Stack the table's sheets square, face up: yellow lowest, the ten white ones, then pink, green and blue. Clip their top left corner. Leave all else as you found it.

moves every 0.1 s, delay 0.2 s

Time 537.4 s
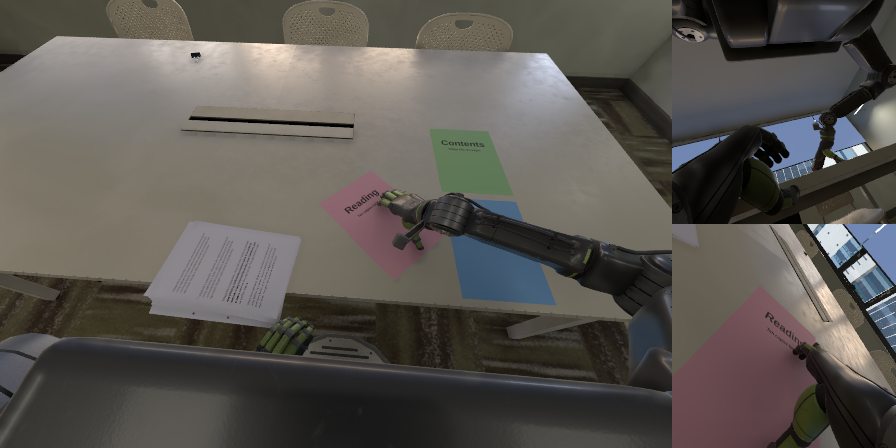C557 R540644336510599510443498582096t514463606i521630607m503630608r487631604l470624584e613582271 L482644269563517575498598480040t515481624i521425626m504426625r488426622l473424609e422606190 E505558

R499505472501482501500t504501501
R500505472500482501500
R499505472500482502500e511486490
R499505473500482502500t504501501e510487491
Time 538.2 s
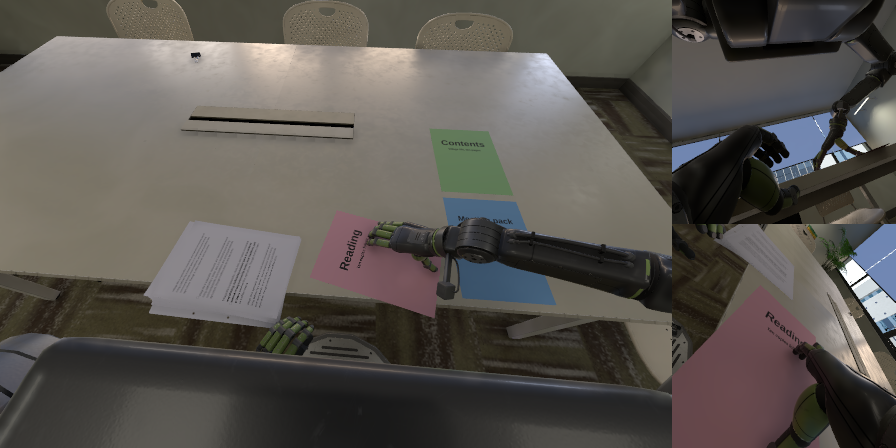C557 R537645313504599514408498540096t515463606i521630607m503630608r487631604l470624584e621572265 L482644269563517576498598480040t515481624i521425626m504426625r488426622l473424609e422606190 E505558

R496504476499484501500
R498504485499490501500t505502501i501499500
R500504494
Rt505502502
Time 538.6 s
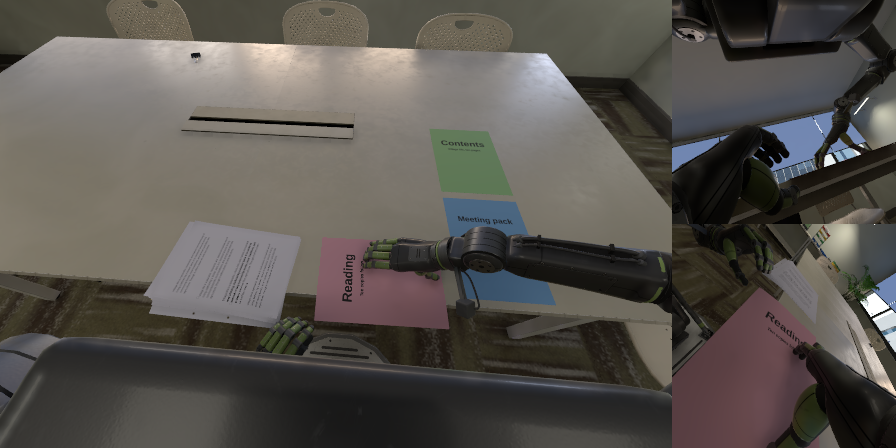C557 R536645304501599515402498518096t515463606i520630607m503630608r487631604l470624584e622569265 L482644269563517576498598480040t515481624i521425626m504426625r488426622l473424609e422606190 E505558

hold
L501500501t500496500i500506500m500505500r500506500l500504500
Ri502500501 L507500506
L514499511500499500500t500496500m500505500l500504500e504507506
Rt505503502 L516499513500498500500t500497500e502508508
L516500513t500497500i500503500e504509508
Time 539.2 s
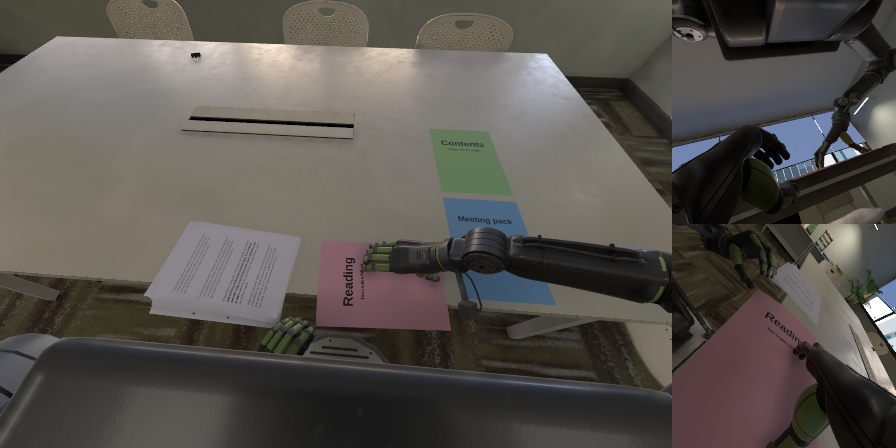C557 R536645304501599515402498518096t515463606i521630607m503630608r487631604l470624584e622569265 L484644271563517576498598480032t515478624i521431626m504430625r488431622l473427609e423607191 E505558

Rt504503503 L516500513499499500500i500501500l500501500e505509509
Rt504503503 L516499513t500497500i500502500m500501500e503509511
Ri501499501 L516499513500498500500t500500501i500499500m500500501e502509513
L514500512m500499500e502509512
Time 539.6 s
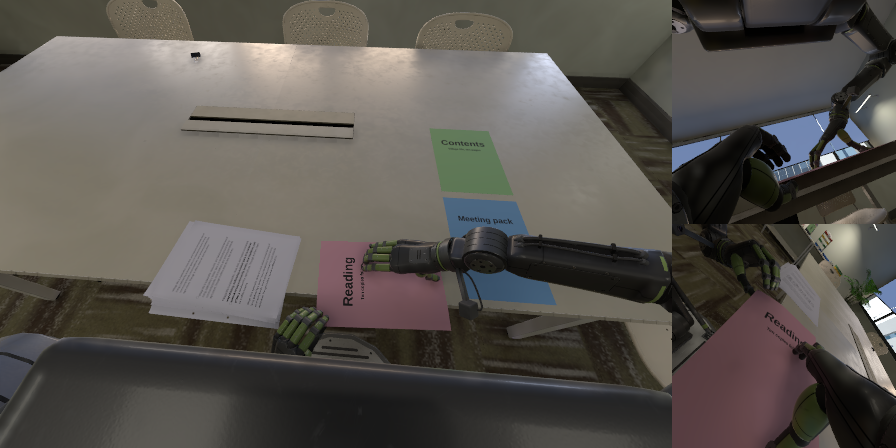C557 R536644304501599515402498518096t515463606i522630607m503630608r487631604l470624584e622569264 L492643276562517577499598479027t515475624i521433626m504432625r488432622l472429609e425611195 E505558

L508500508t500501500e501506507
Ri500499501 L503500503e500502502
Rt504503502 Le499500500
Lm500501500
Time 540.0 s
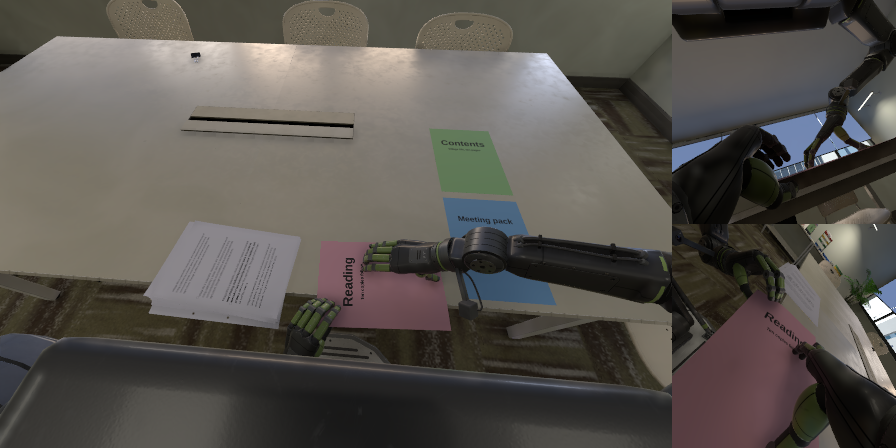C557 R536644304501599515402498518096t515463606i522630607m503630608r487631604l470624584e622569264 L497643280560517578499598479028t515475625i521432626m504431625r488432622l472429609e426614199 E505558

Lt504495500i501502500
Lt502496501i501505499
Rt503502502 Lt502496501i501505499
Ri500499500 Lt501495500i500505499
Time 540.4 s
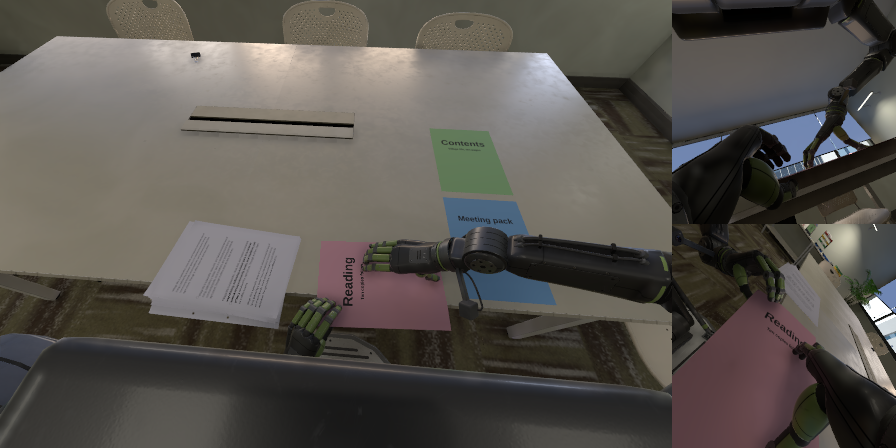C557 R536644304500599515402498518096t515464605i521630607m503630608r487631604l470624584e622569264 L497643280560517578499598479023t517472625i522434625m504432625r488432622l472429609e425614199 E505558

Lt501493499i500505498
Lt501493499i500505498
Lt501494499i500505498
Rt503502501 Lt501494499i500504499
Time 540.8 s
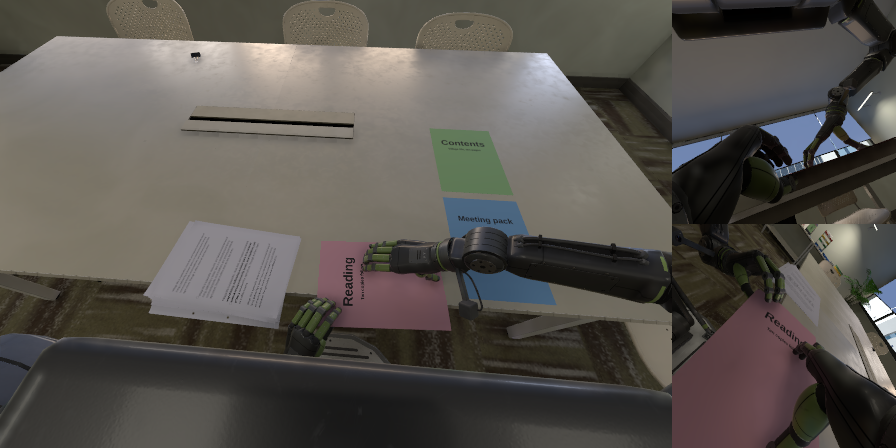C557 R536644304501599515402498518096t515463605i521630606m503630608r487631604l470624584e622569264 L497643280560517578499598479013t518465624i522441623m504432625r488432622l472429609e426614199 E505558

Li499504499
Li499504499
Ri501499501 Lt500499500i500504499
Rt503501501
Li500505498
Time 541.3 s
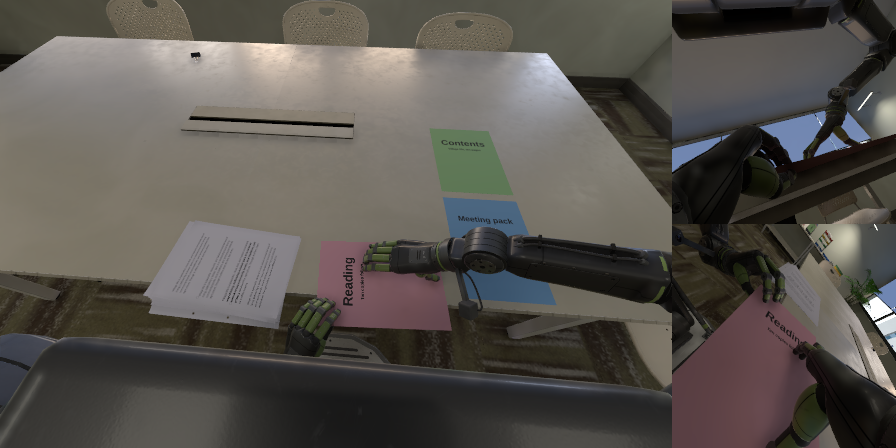C557 R536644304501599515402498518096t515463605i521630606m503630608r487631604l470624584e622569264 L497643280560517578499598479006t519460624i521445622m504432625r488432622l472429609e425614199 E505558

hold
Ri501499501
L499500501t500498500
L499500502
Li499504498
Li499504498
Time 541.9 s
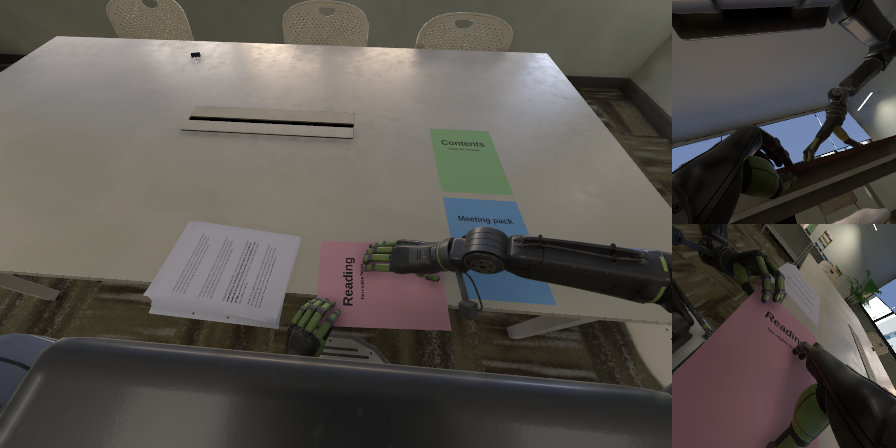C557 R535644304500599515402498518096t515463605i521630607m503630608r487631604l470624584e622569264 L497643280560517578499598479007t519462625i522447622m504432625r488432622l472429609e425614199 E505558

Ri500500502
hold
R501498499 L500498501
R500487499i501499500 L499496501
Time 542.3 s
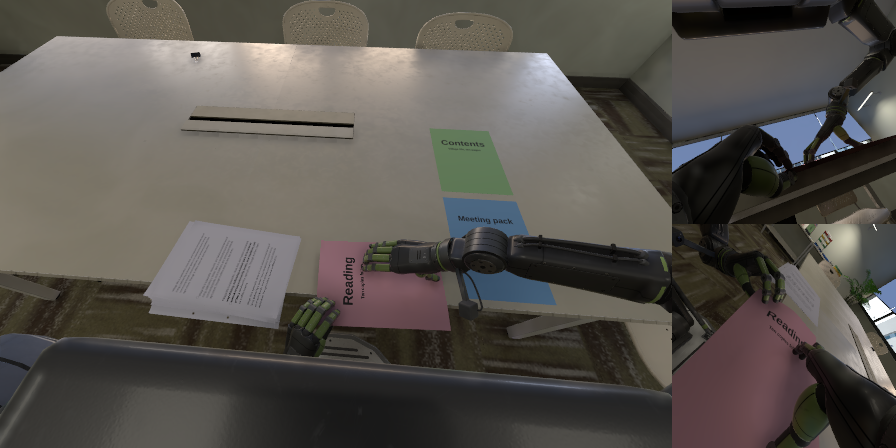C557 R535644304500599515402497518096t515463605i521630608m503630608r487631604l470624584e622569264 L497643281560517578499598479007t519462625i521448621m504432625r488432622l472429609e425614199 E505558

R500482500500504501500t502500500 L499495500
R500486502500511500500t498499500i500500498 L499494500
R502493504500516500500 L500495500
R504497507500518500500t498500500
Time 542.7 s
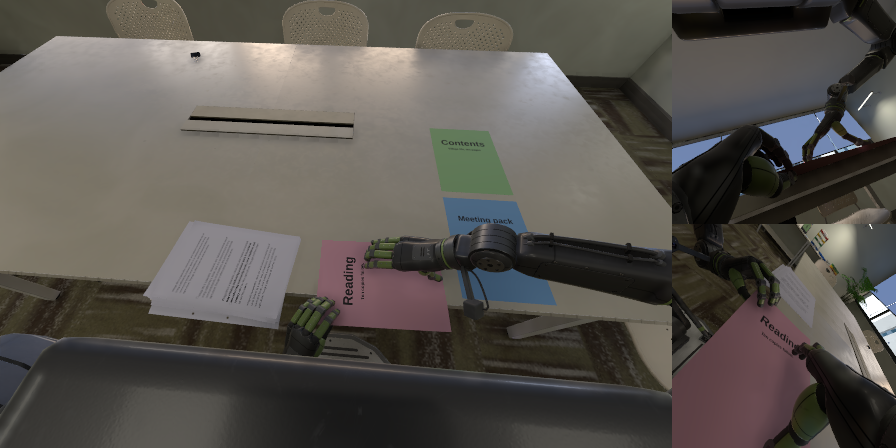C557 R536639304501599514403497526096t517464606i522629608m503630608r487631604l470624584e623567262 L496642280560517578499598479007t519462625i521448621m504432625r488432622l472429609e425613198 E505558

R508498510500518500500i500501500 L498492503497499500500
R510498513500518500500 L496480506493497500500
R513499517500519500500 L494472508491496500500
R515499520500519500500 L492469508490495499500
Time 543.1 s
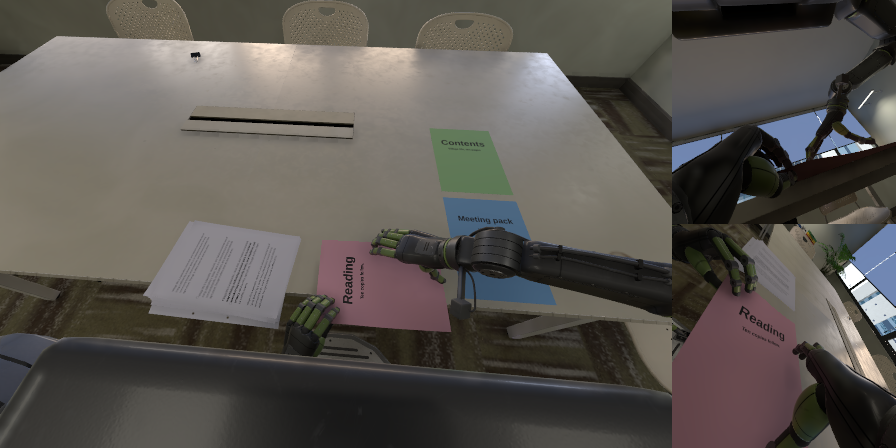C557 R539638308505599513414497551096t515464606i521630607m503630608r487631604l470624584e624570258 L496637282559521578499597474007t519462625i521448621m504432625r488432622l472429609e424611195 E505558

R518499523500518500500 L487472509489495499500
R520499526500518500500 L481476510488496500500
R523499529500519499500e499499503 L473481511490498500500
R525499532501518499500e499498504 L463487511494500499500
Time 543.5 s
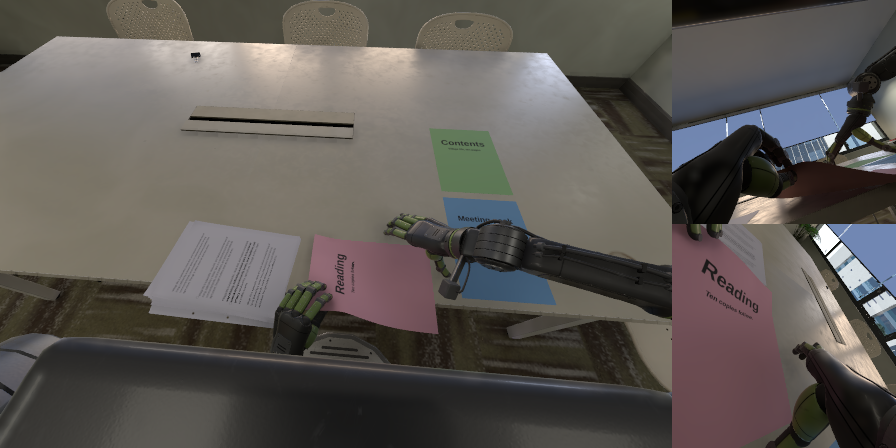C557 R548638318508599511432497574096t515464606i521630607m503630608r487631604l470624584e624571257 L490626285554535577502591458007t519462625i521448621m504432625r488432622l472429609e422602186 E505558

R528499536501518500500e498499505 L456492511497501499500
R531499538500518500500e497500507 L454494510499502500500
R532499539500518500500e497499509 L455496508499502500500
R533499541500517499500e495501512 L454497507499501500500
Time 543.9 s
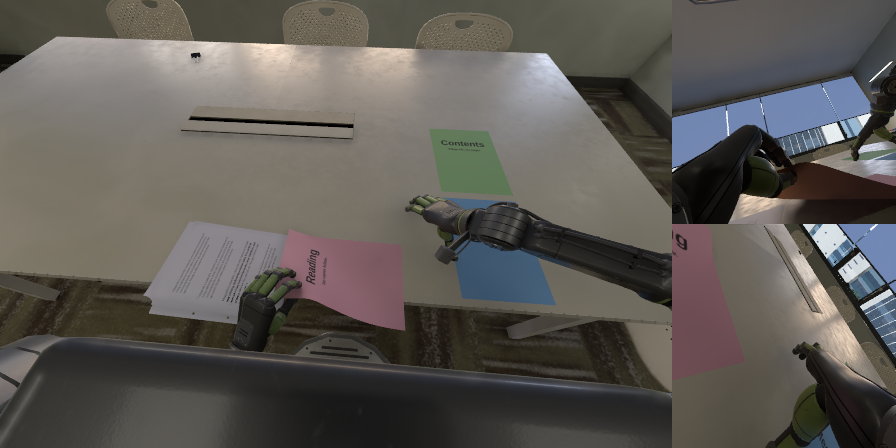C557 R561638333511599508456497590096t515464606i521630607m503630608r487631604l470624584e623571260 L473622290555539574501588452007t519462625i521448621m504432625r488432622l472429609e408595187 E505558

R534499541500517499500e493503514 L454498506499501500500
R534499541501516500500e492502515 L454499505499501500500
R534499542501515500500 L464500504
R534499542501514499500 L483500502
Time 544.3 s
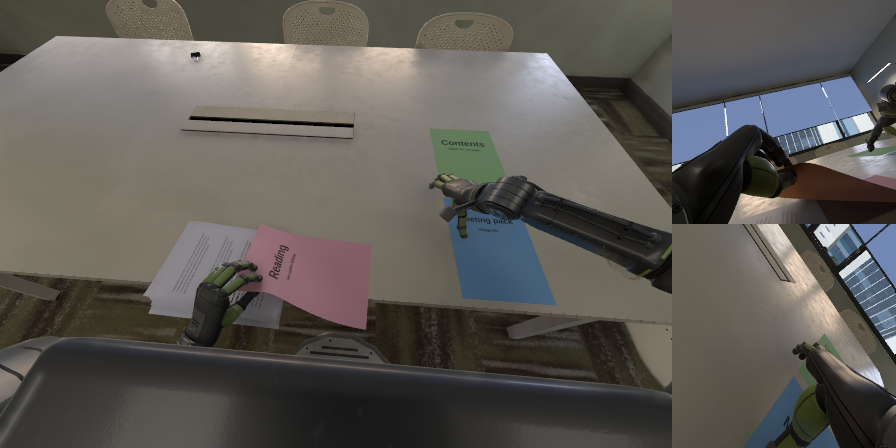C557 R576638350513599505480497598096t515464606i521630607m503630608r487631604l470624584e621571266 L453621292557541571499587451007t519462625i521448621m504432625r488432622l472429609e393586191 E505558

R535499541501514499500 L496501501500500500500
R535499540500513500500
R535499541500512500500
R534499541501512499500
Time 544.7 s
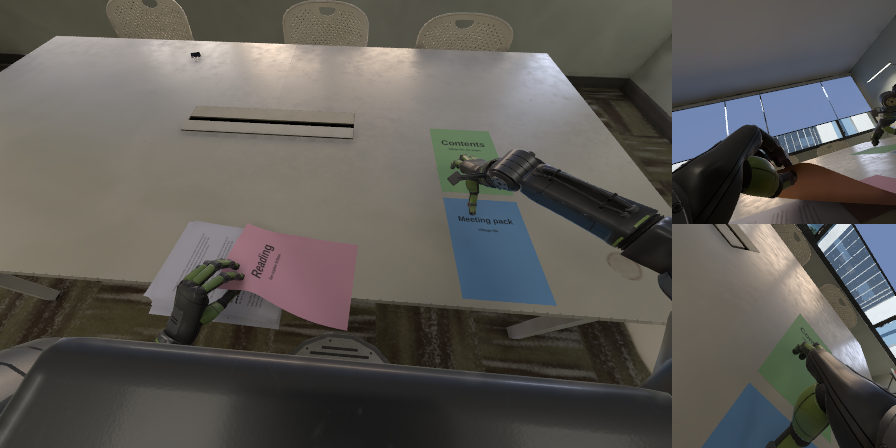C558 R592638368513599502502498600096t515464606i521630607m503630608r487631604l470624584e615572275 L448621293557541571499587451007t519462625i521448621m504432625r488432622l472429609e391584192 E505558

R533499539501512499500
R529499535501510499500
R526498531501508499500
R516498519501505499500
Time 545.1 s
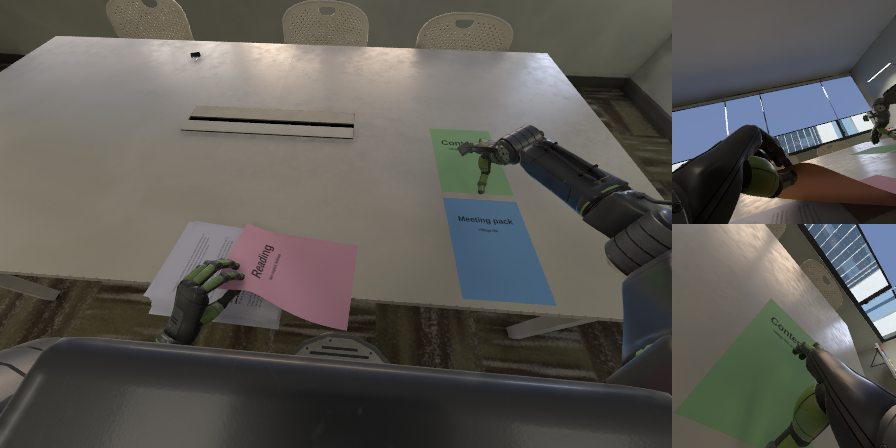C558 R606638385513599500519498598096t515464606i521630607m503630608r487631604l470624584e603573287 L448621293557541571499587451007t519462625i521448621m504432625r488432622l472429609e391584192 E505558

hold
L500499499
hold
hold
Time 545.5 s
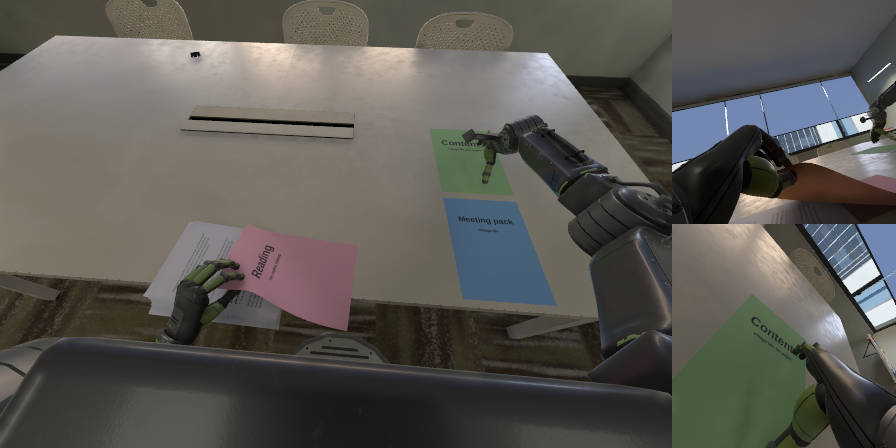C558 R610638390514599499524497597096t515464606i521630607m503630608r487631604l470624584e597573292 L448621293557541571499587451007t519462625i521448621m504432625r488432622l472429609e391584192 E505558

R500500500
hold
L500499499
hold
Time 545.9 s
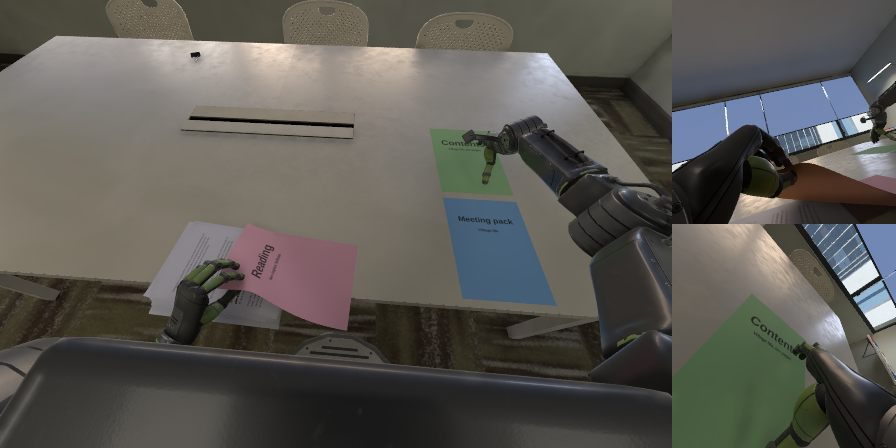C558 R610638390514599500524497597096t515464606i521630607m503630608r487631604l470624584e597573292 L448621292557541571499587451007t519462625i521448621m504432625r488432622l472429609e391584192 E505558

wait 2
L482500500500499500500
L463500501500498500500
L456500502
L458500502501498500500e494490500
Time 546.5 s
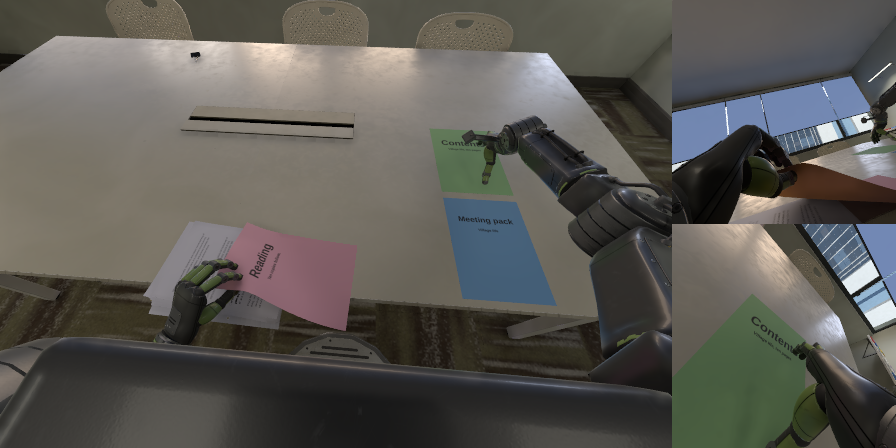C558 R610638390514599500524497597096t515464606i521630607m503630608r487631604l470624584e597573292 L443621293557541572500587451007t519462625i521448621m504432625r488432622l472429609e388580192 E505558

L458501502e505499493
L459501501500498500500e507502494
L461500501501498500500e502500498
L465502501501498500500e501503501
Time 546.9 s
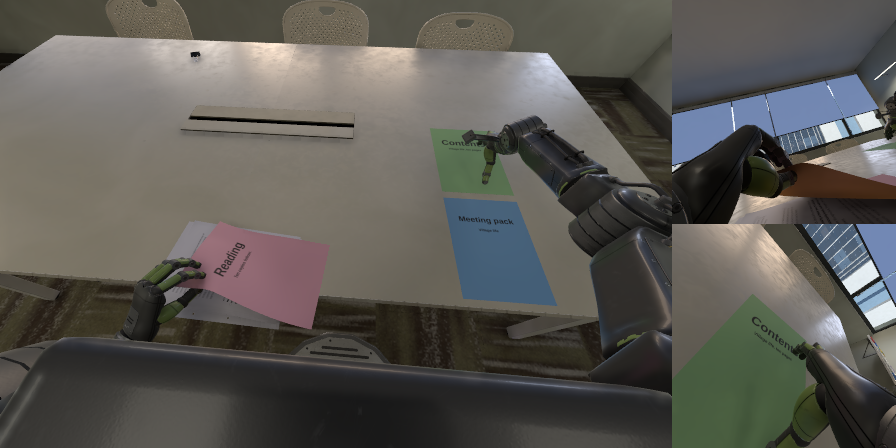C558 R610638390514599500524497597096t515464606i521630607m503630608r487631604l470624584e597573292 L424621294555540573501587451007t519462625i521448621m504432625r488432622l472429609e388578191 E505558

L473504500502499500500e504509501
L480506498503499500500e504510502
L484508498503500500500e501509504
L487508497502500500500e499507506
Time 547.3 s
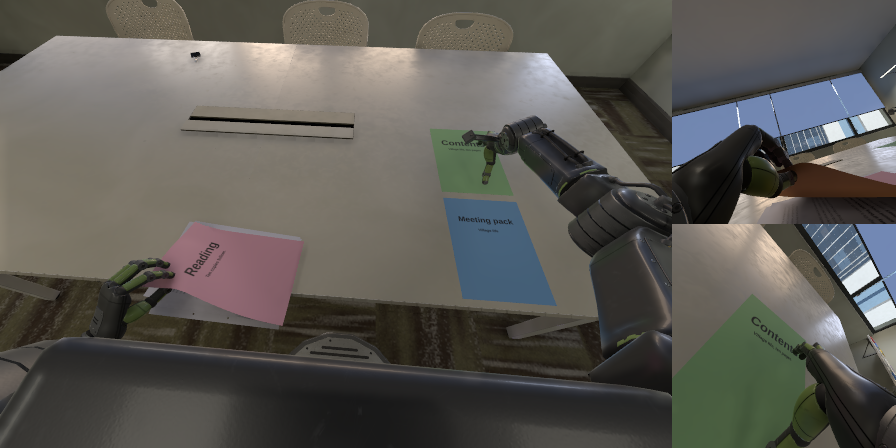C558 R610638390514599500524497597096t515464606i521630607m503630608r487631604l470624584e597573292 L410623294554538575502588453007t519462625i521448621m504432625r488432622l472429609e389580192 E505558

L492505498
hold
hold
hold
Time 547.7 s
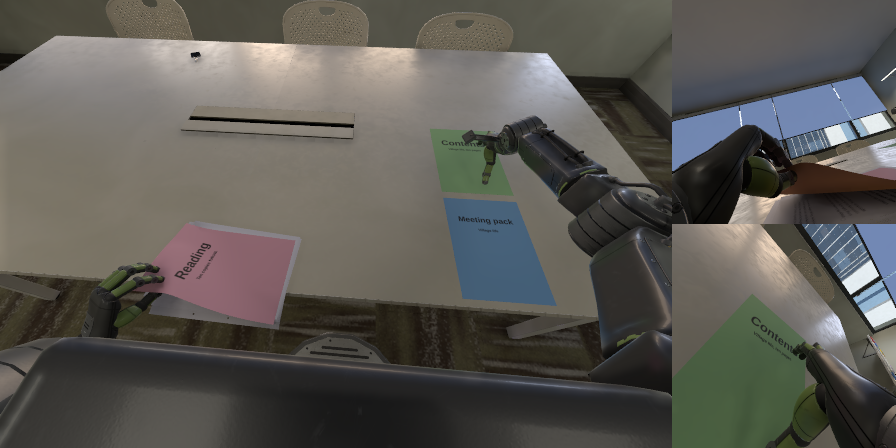C558 R610638390514599500524497597096t515464606i521630607m503630608r487631604l470624584e597573292 L405626293554537576502590456007t519462625i521448621m504432625r488432622l472429609e389582194 E505558

hold
L500499500501500500500
L500498500
hold
L501499500
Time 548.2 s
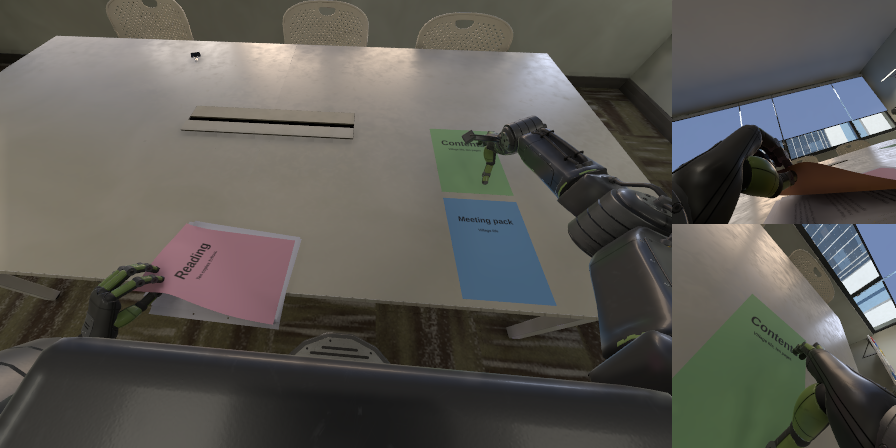C558 R610638390514599500524497597096t515464606i521630607m503630608r487631604l470624584e597573292 L405625293554536576502590456007t519462625i521448621m504432625r488432622l472429609e389582194 E505558

hold
hold
R501511500 Lt496510499i500485504m500502500r500502500l500502500
R501521500 Lt495518499i500477505m500498500r500498500l500498500
R499520499 Lt496516499i500481504m500497500
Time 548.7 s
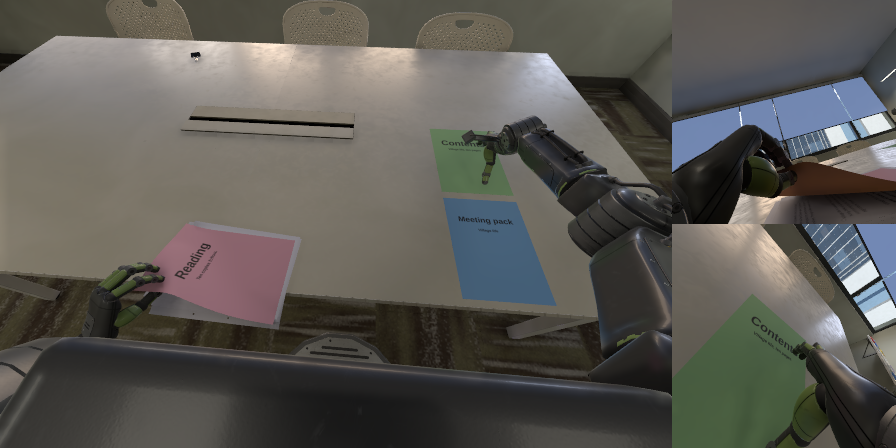C558 R610640390514599500524497597096t515464606i521630607m503631608r487631604l470624584e596574293 L405625293554536576502590456009t518463625i521445622m504432625r488432622l472430609e389582194 E505558

R498511500 Lt499507500i500494501
R490505500500498500500
R480503500500496500500 L499500497t501499500i500502499
R470502500500495500500e504500498 L491503487
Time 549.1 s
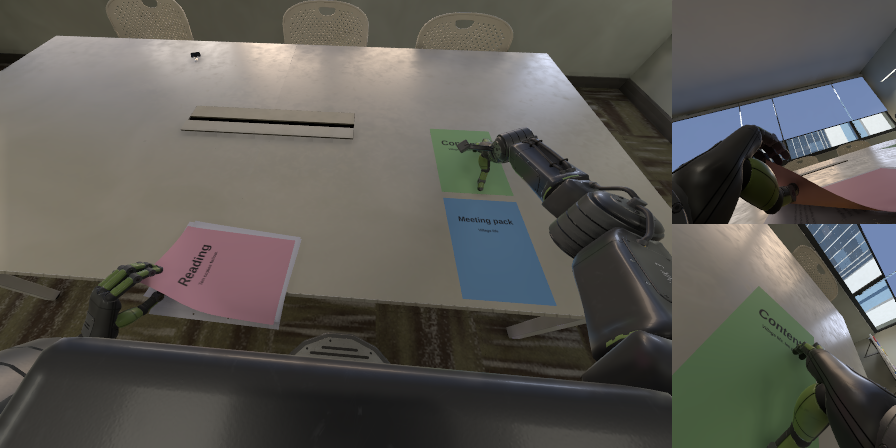C558 R608645390514599499522498597096t513463605i521630607m503630608r487631604l470624584e593577294 L405625293554536576502590456034t514478624i521428626m504430625r488430622l472427609e389583194 E505558

R462502500501493500500t503501502e504501498 L483507475i500501500
R455502499501492500500e501502499 L479508470e508499490
R451503498501491500500t504501502e497503500 L484507470e517508486
R449503498501491500500t505501501e495504501 L508506471502502500500e524509483
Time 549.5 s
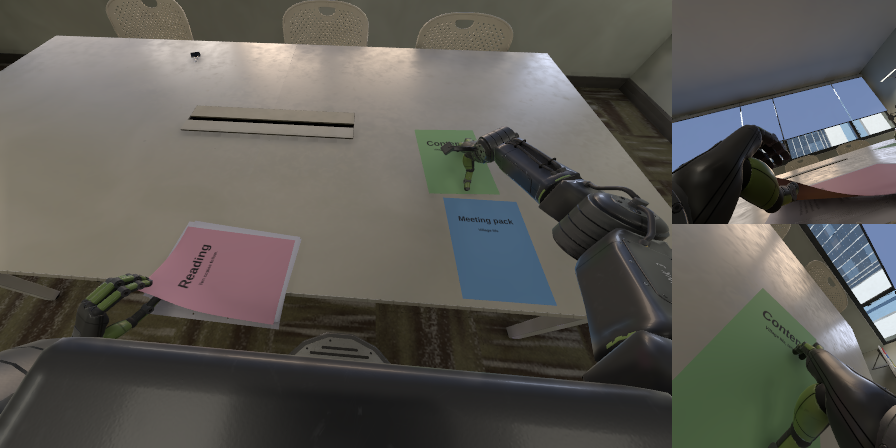C558 R593645390514599500513498599096t512463606i521630607m503630608r487631604l470624584e594576293 L399628284554536576502590456032t515477624i521430626m504430625r488430622l472427609e390581191 E505558

R449504495500491500500e495504501 L533504473504503500500
R451504492501490500500t505501501 L545503476505504500500
R451503489501490500500t505501502 L547503478505504500500
R451503486501490500500 L548504480505504500500
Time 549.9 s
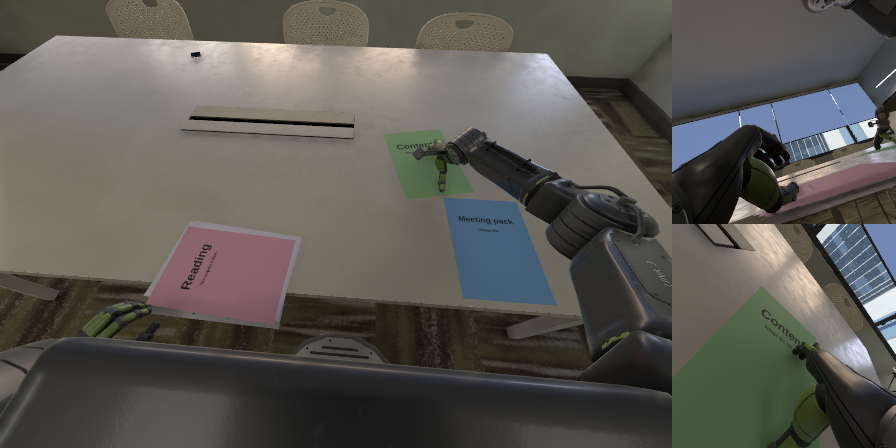C557 R571645388514599502498498600096t514463605i521630607m503630608r487631604l470624584e592577294 L409630272556532576501592461032t515477624i521430626m504430625r488430622l472427609e401584184 E505558

R452504483501490500500t505501502 L549506484505504500500
R455504477501489501500 L550507488505504500500
R460504471501488501500e507504493 L550507491505504500500
R470505464501486500500t505501501e515502489 L551507494505504500500
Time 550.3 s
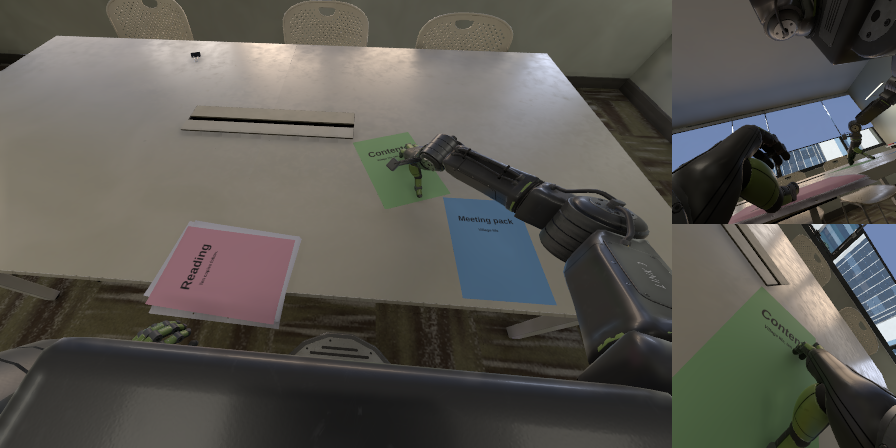C557 R551644381513599504482498598096t514463606i521630607m503630608r487631604l470624584e591579294 L431632264560526575499595468032t515477624i521430626m504430625r488430622l472427609e410586179 E505558

R478505459501484500500e521502484 L552508498504503500500
R487505456500484501500 L551509502503501500500
R493505457501483501500t504502501 L551509506502500500500e513515505
R496505458501483501500 L550511510502500500500e505518511
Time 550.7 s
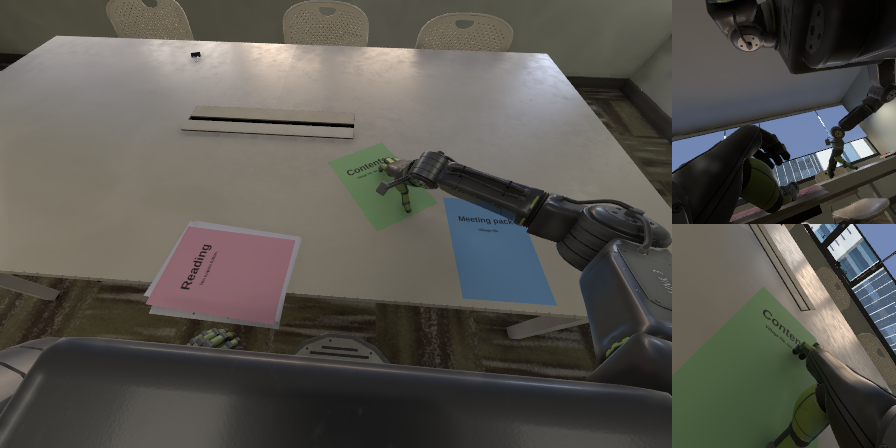C557 R540645365512599507460498591096t517463606i521630607m503630608r487631604l470624584e599579289 L454636263563521575498597475032t515477624i521430626m504430625r488430622l472427609e420593179 E505558

R497505458500483501500t502502502 L548512513502501500500e503521516
R499504459500482501500 L547513516502501500500e501524521
R500504460500482501500t501503503 L543512517e504524522
R500504460500483501500 L526507511501500501500e505515513
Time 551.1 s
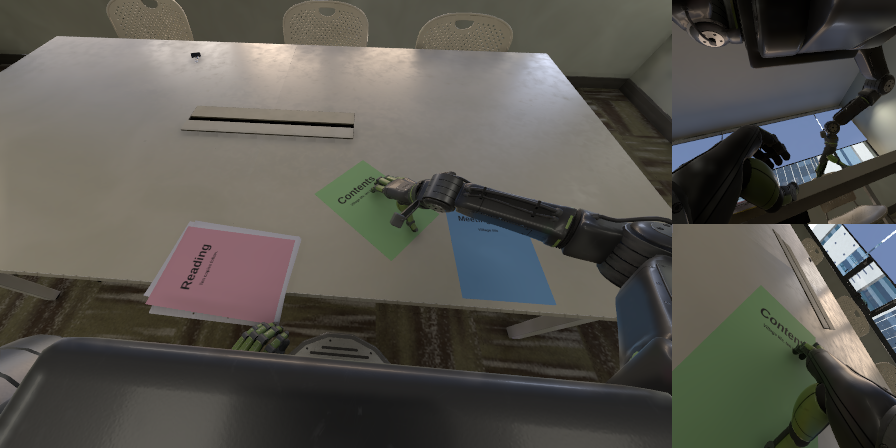C557 R538645348510599510437498578096t517463605i521630607m503630608r487631604l470624584e608577281 L475641268563518575499598478032t515477624i521430626m504430625r488430622l472427609e422602186 E505558

R500504460500483501500 L509502504
R500504459500482501500t502503503
R500504460500482501500t502503503
R499504461500483502500i500499501
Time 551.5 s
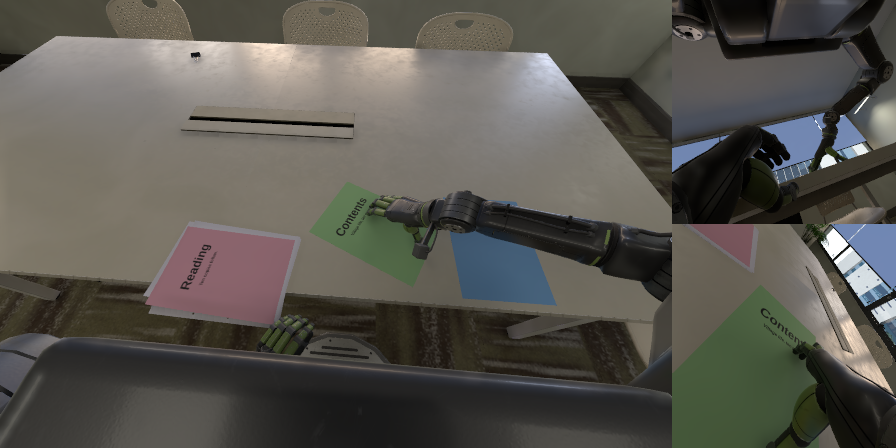C557 R537644331507599512419498558096t515463606i521631607m503630608r487631604l470624584e615573274 L482643271563517576498598480032t515477624i521430626m504430625r488430622l472427609e424606189 E505558

R499504461500483502500e511489487
R499504461500483501500
R498504463500484501500i500499500
R498504467499486502500
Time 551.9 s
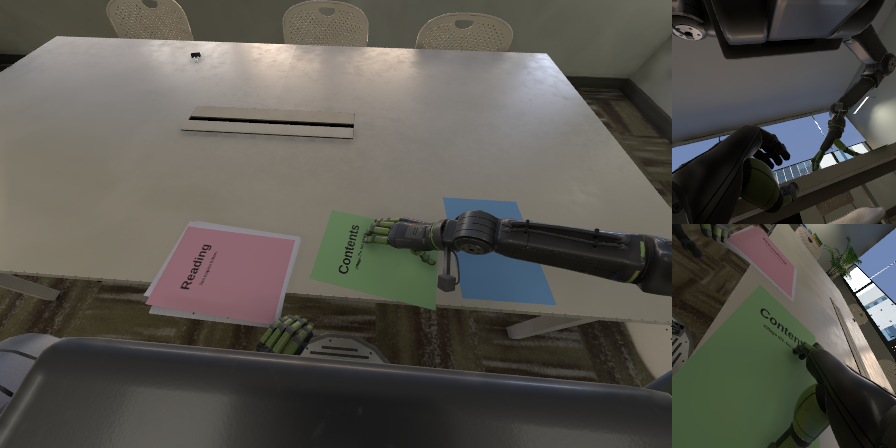C557 R537645315503599514406498535096t513463606i521631607m503630608r487631604l470624584e620568269 L482643271563517576498598479032t515477624i521430626m504430625r488430622l472427609e424606189 E505558

R498504473499489502500t505503503i501498501
R499504484499494501500t506503503
hold
R500504498500500502500t506503502m501500500
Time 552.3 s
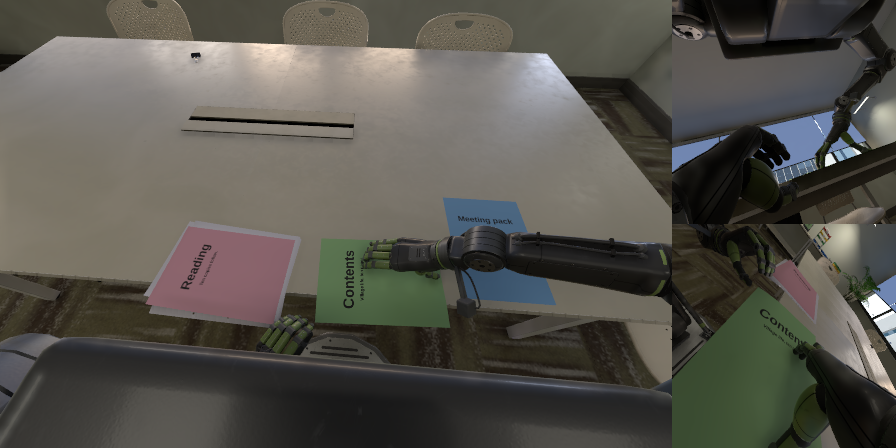C557 R536645304501599514402499519096t513463606i521630606m503631608r487631604l470624584e622566267 L482643271563517576498598479032t515477624i521430626m504430625r488430622l472427609e424606189 E505558

Rt506503502
hold
Rt506504503
hold
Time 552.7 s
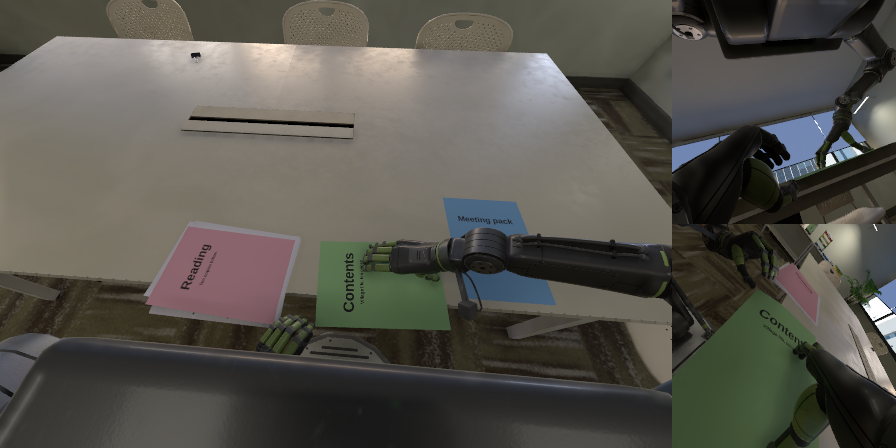C557 R536645304501599515402498518096t515463605i521630607m504631608r487631604l470624584e622566266 L482643271563517576498598479032t515477624i521430626m504430625r488430622l472427609e424606189 E505558

L499500501
L499501502
Rt505503503
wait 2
L507499505t500498500i500502500m500501500r500502500l500502500e499503504
Rt505504502 L514499510500499500500t500494499i500505499m500502499e499507509
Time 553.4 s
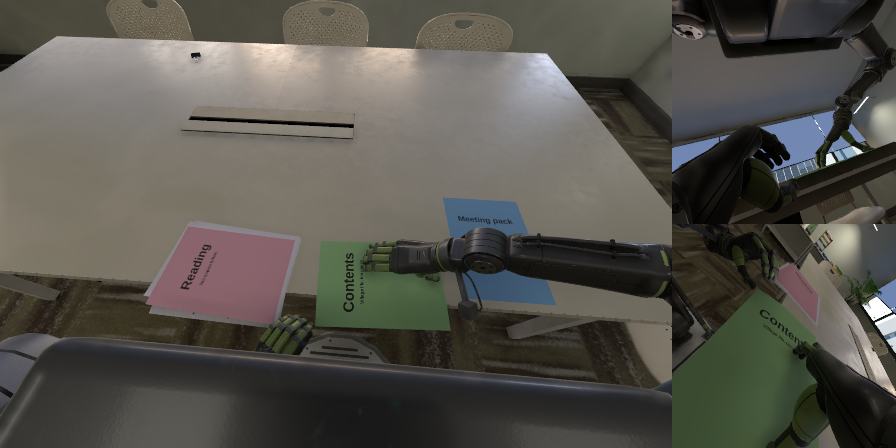C557 R536645304501599515402498518096t515463605i521630607m504631608r487631604l470624584e622566267 L482644271563517576498598479032t515477624i521430626m504430625r488430622l472427609e424606189 E505558

L516500512t500499500i500502500m500501500e499509511
L516500511500498500500t500496499i500503499m500502499e501509510
Ri501499502 L516500511t500500501i500499500m500500501e505508508
Rt504503502 L516499512499499500500t500496500i500502500m500501500e506508508
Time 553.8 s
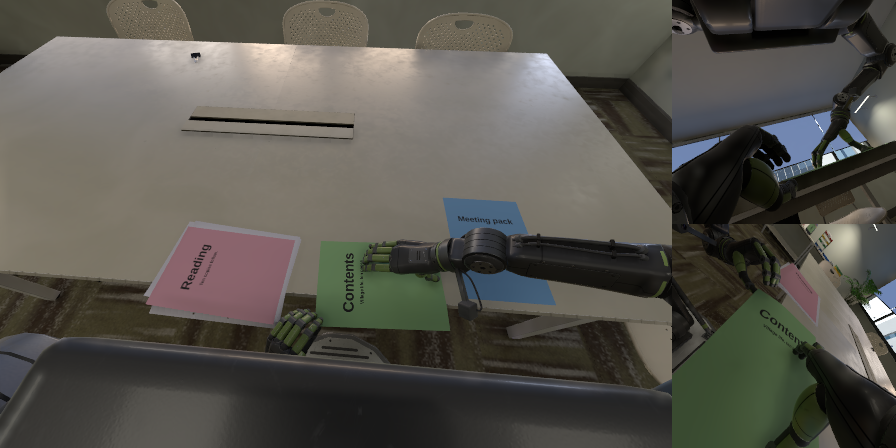C557 R536645304501599515402498518096t516463605i521630607m504631608r487631604l470624584e622566266 L489644275562517577498598480026t515474624i521433625m504431625r488432622l472429609e424610194 E505558

L516499512500499500500t500502501i500498501e503509511
Rt503503502i501498501 L515500511500499500500e502509511
L508500507i500498500e501505507
Le500501502
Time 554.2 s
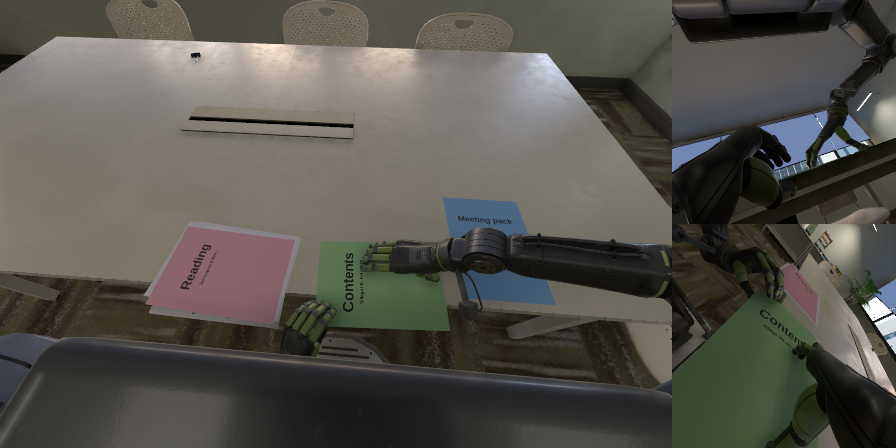C557 R535644304500599515402498518096t516463605i521630608m504631608r487631604l470624584e622566266 L496644280560517578499598479026t515473624i521433626m504432625r488432622l472429609e425613198 E505558

Rt503502502
Rt502502502
Lt503495500i501502500
Lt502496501i501505499
Lt502496501i501505499
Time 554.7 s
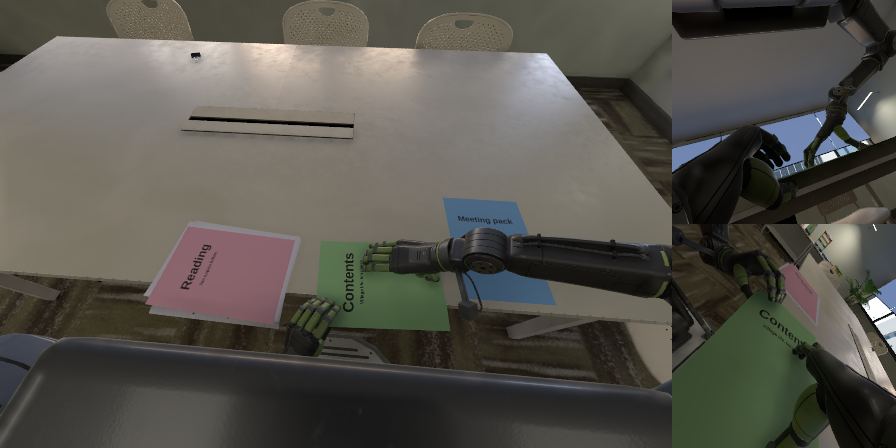C557 R535645304500599515402498518096t515463605i521630607m504631608r487631604l470624584e622566266 L496644280560517578499598479026t516473625i521432625m504432625r488432622l472429609e426614198 E505558

Rt502503502 Lt501495500i500505499
Lt501493499i500505498
Ri501499500 Lt501492499i500505498
Lt501493499i500505498
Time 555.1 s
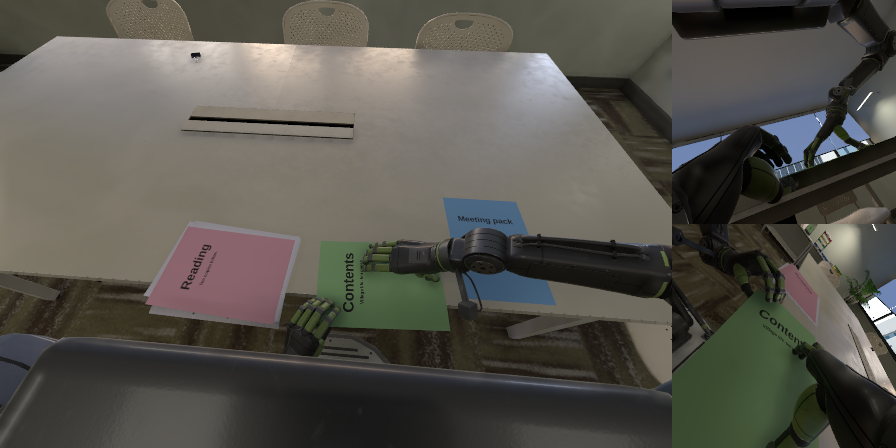C557 R535645304500599515402498518096t515463605i521630607m504631608r487631604l470624584e622566266 L496644280560517578499598479016t518467625i522439624m504432625r488432622l472429609e426614198 E505558

Lt501495499
Li499503499
Li499503500
Ri500499501
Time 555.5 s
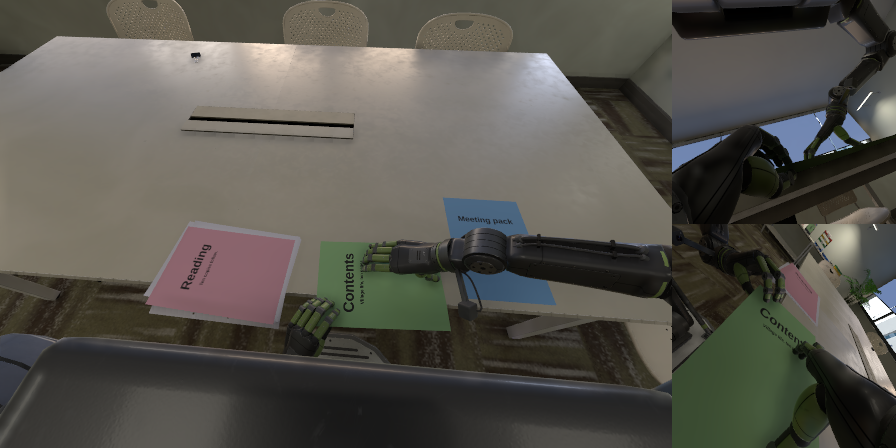C557 R535645304501599515402498518096t515463605i522630606m504631608r487631604l470624584e622566266 L496644280560517578499598479006t519460624i522444622m504432625r488432622l472429609e426614198 E505558

Li500503499
Ri500499502 Li500505498
Lt500499500
hold
